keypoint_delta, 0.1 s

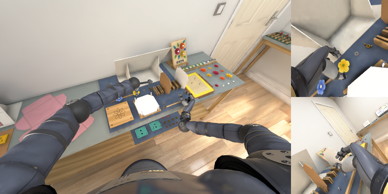R 265 591 464, -32 2 95, 89 -34 31, 13, tips 15 33 124, 24 61 126, 6 61 126, -10 40 66, -21 39 60. L -75 636 537, -1 100 2, 20 2 -98, 66, tips 15 -6 125, 24 -87 125, 7 -88 125, -10 -40 66, -21 -39 60. Base. Head -8 53. Camera 679, 0 80 60, 100 0 0

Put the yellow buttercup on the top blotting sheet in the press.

R531497534505489503518503503t500500500i500500500m500500500l500500500 L500500500501501495499500504t500500500i500500501m500500500l500500500 B500500500 E501500
